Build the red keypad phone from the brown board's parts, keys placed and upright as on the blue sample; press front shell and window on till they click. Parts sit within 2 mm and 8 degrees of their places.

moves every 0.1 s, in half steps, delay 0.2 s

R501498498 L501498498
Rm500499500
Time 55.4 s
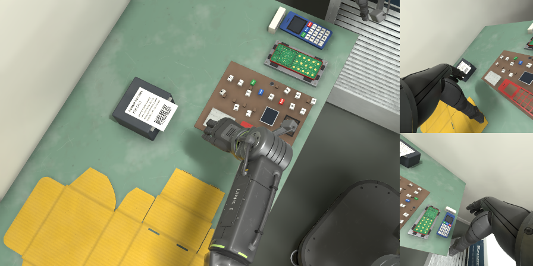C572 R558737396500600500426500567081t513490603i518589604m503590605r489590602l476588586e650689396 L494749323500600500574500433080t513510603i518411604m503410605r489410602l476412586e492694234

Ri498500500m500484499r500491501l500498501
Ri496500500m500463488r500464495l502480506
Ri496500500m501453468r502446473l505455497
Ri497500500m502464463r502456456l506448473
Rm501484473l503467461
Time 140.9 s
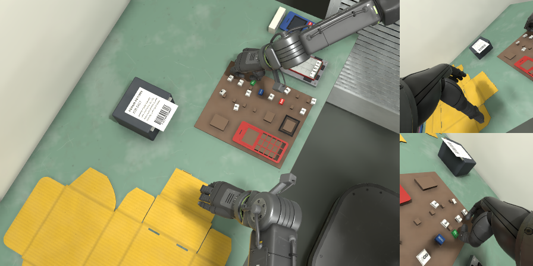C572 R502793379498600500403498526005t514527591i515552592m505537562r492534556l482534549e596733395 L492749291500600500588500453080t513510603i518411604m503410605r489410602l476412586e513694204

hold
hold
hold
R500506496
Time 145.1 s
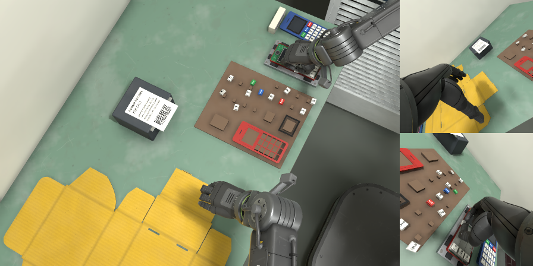C572 R537790382508600501410507543001t515529590i515548591m505537558r492535551l482534546e621729403 L493749291500600500588500453080t513510603i518411604m503410605r489410602l476412586e513694204

R520522501
R509518500
R504514500
R503510499
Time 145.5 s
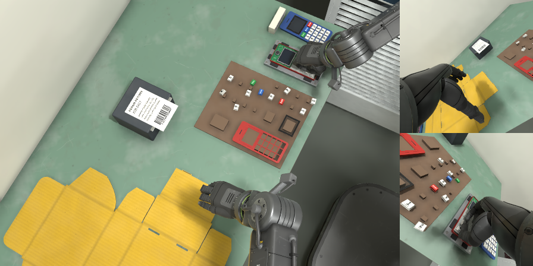C572 R543794383511599501411509546001t515529590i515548591m505537558r492535551l482534546e627730403 L493749291500600500588500453080t513510603i518411604m503410605r489410602l476412586e513694204

hold
R500502496e491496500
R498500495
R497500496
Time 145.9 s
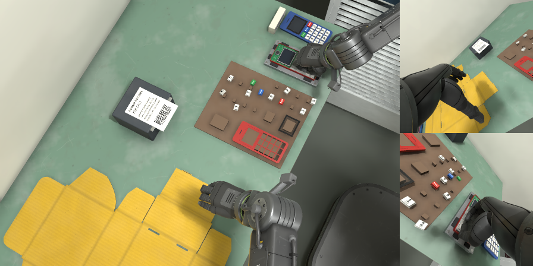C572 R544796383511599501412510546001t515529590i515548591m505537558r492535551l482534546e627731403 L493749291500600500588500453080t513510603i518411604m503410605r489410602l476412586e513694204

R497500496
hold
hold
hold
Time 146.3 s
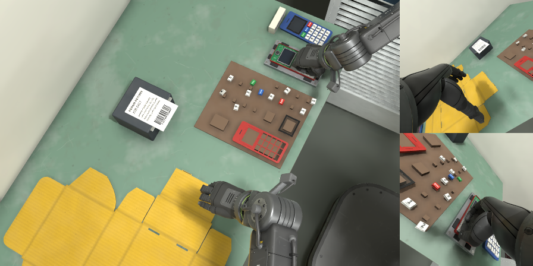C572 R543796382511599501412510546001t515529590i515548591m505537558r492535551l482534546e625730403 L493749291500600500588500453080t513510603i518411604m503410605r489410602l476412586e513694204

hold
Ri500499500
Rt500501500
Rt500499500i500501500
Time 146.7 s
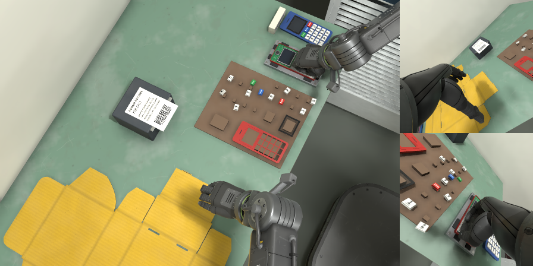C572 R543796382511599501412510546001t515529590i515548591m505537558r492535551l482534546e625730403 L493749291500600500588500453080t513510603i518411604m503410605r489410602l476412586e513694204

Rt500498500i500502500
Rt500497500
Rt500498500
hold
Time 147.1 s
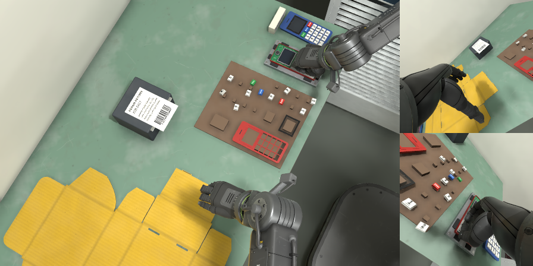C572 R543796382511599501412510546003t515528590i515549592m505537558r492535551l482534546e625730403 L493749291500600500588500453080t513510603i518411604m503410605r489410602l476412586e513694204

R501492498
R501484498
R495478496501506503500i499501500m500500501r500500501l500500501
R487476489502514505500m500500503r500499502l500499502
R471476477503524508500i500501500m500500502r500499503
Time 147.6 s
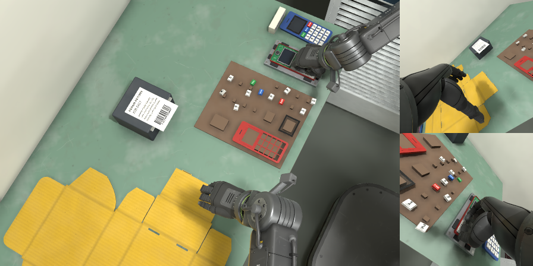C572 R543795382511599501412509546004t515527590i515550592m505537558r492535551l482534546e625730403 L493749291500600500588500453080t513510603i518411604m503410605r489410602l476412586e513694204

R454478467504532511500i500501500m500500502l501499502
R437484456504534511500m500500502r500500502e407506482
R428492450504536511500l500500501e388490475
R429500448504536511500r500500501l500500501e380478467
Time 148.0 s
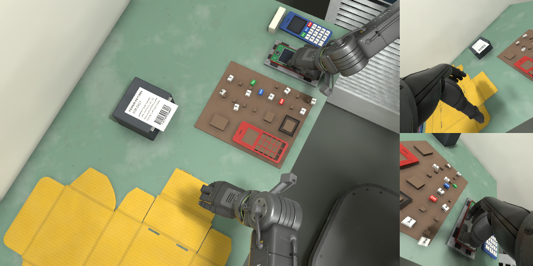C572 R538791379507600501418505556005t515527590i515552592m505537560r492534554l482533548e620731402 L493749291500600500588500453080t513510603i518411604m503410605r489410602l476412586e513694204

R434508453506536512500m500500501e385466463
R448514464504530511500e405464463
R463518476505522509500e427470467
R480518486502512505500e452484475
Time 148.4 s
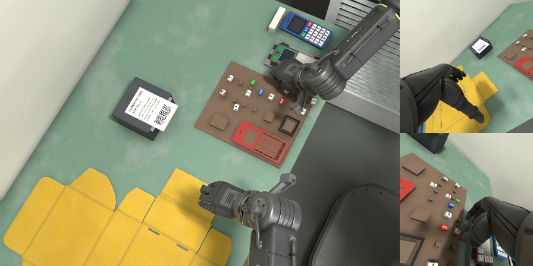C572 R525791371501600502432499573005t515527590i515552592m505537562r492534555l482533550e600728398 L492749291500600500588500453080t513510603i518411604m503410605r489410602l476412586e513694204

R493516492e474492485
R499510497e487488494
Re491488496
hold
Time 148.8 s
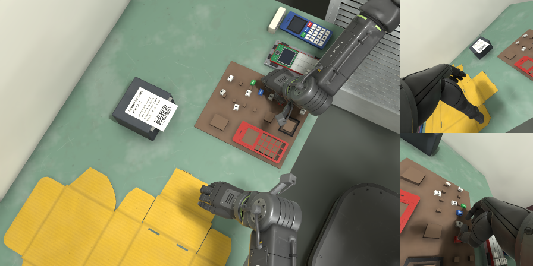C572 R520795367497600504440496580005t515527590i515552592m505537562r492534555l482533550e590724393 L492749291500600500588500453080t513510603i518411604m503410605r489410602l476412586e513694204

hold
hold
R499506497
R497512496e486496491
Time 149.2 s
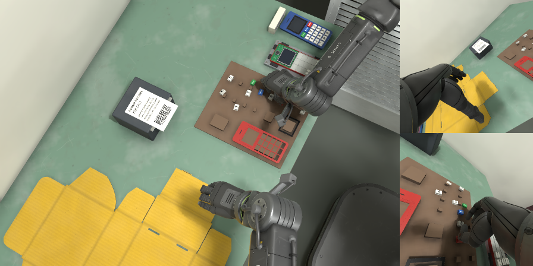C572 R520795367497600503440496580005t515527590i515552592m505537562r492534555l482533550e589722392 L493749291500600500588500453080t513510603i518411604m503410605r489410602l476412586e513694204

R497514496e485492490
R498512499e485488490
R500510500e486490491
Re488492492
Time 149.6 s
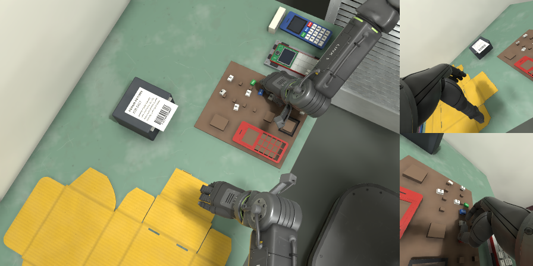C572 R519797367497600503440496580005t515527590i515552592m505537562r492534555l482533550e587722391 L492749291500600500588500453080t513510603i518411604m503410605r489410602l476412586e513694204

hold
hold
hold
Rt500502501i500497500
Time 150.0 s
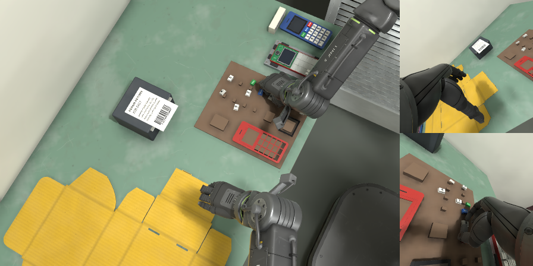C572 R519798367497600504440496580005t515527590i515552592m505537562r492534555l482533550e585720390 L493749291500600500588500453080t513510603i518411604m503410605r489410602l476412586e513694204

Rt500504501i501495500
Rt500504500i501495500
Rt500504500i501495500
Rt500500499i500499499
Rt500501499i500497498m500500498r500500499l500500499
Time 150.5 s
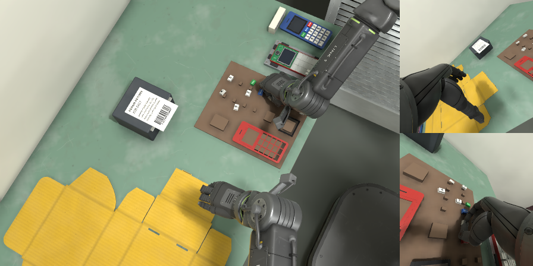C572 R519798367497600504440496580001t515529591i516549592m505537562r492534555l482533550e585720390 L493749291500600500588500453080t513510603i518411604m503410605r489410602l476412586e513694204

Rt500501498m500500497r500500498l500500498
R503496499t500503499i500497499
R503490499m500500497r500500498l501500498
R503480499r500500498l501501498e496482498
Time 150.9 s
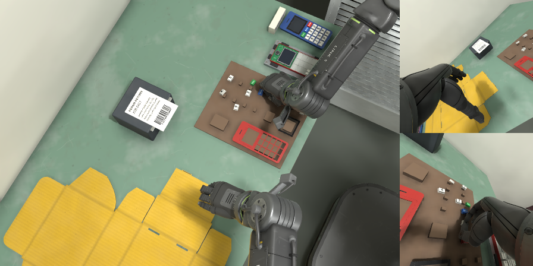C572 R519798367497600503440496580001t514529590i515548592m505537561r492534554l482533549e585720390 L493749291500600500588500453080t513510603i518411604m503410605r489410602l476412586e513694204

R503474499e496474500
R503478499e498480499
Re500490500
hold
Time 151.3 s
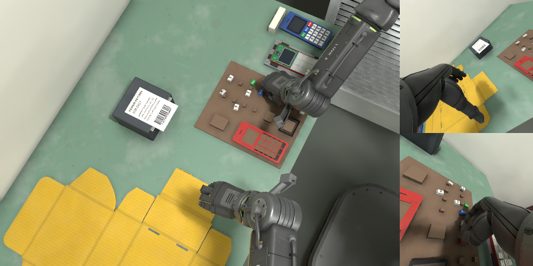C572 R519796367497600503440496580000t514529591i515548592m505537558r492534552l483533547e586718391 L493749291500600500588500453080t513510603i518411604m503410605r489410602l476412586e513694204

hold
hold
hold
R506488505499496497500
R515480511497490496500
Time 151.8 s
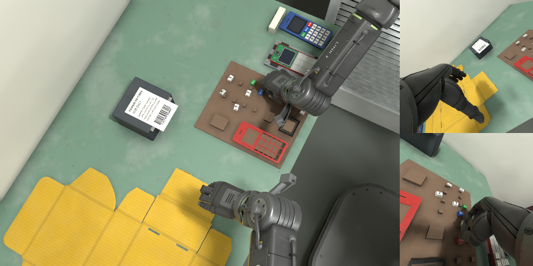C572 R519794367497600503440496580000t514529591i515548592m505537558r492534552l483534546e586716391 L493749291500600500588500453080t513510603i518411604m503410605r489410602l476412586e513694204

R533472524496482494500
R550472535497476492500
R567476550495472491500e588472542
R579484558494470490500
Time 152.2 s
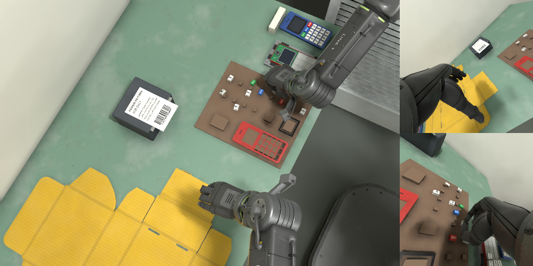C572 R522791370500600502434498575000t514529591i515548592m505537558r492534552l483534546e589714393 L492749291500600500588500453080t513510603i518411604m503410605r489410602l476412586e513694204

R583494562494470490500e618502541
R582502559494472490500e617510534
R571514552495478491500e598518522
R554520539496482494500e574522513
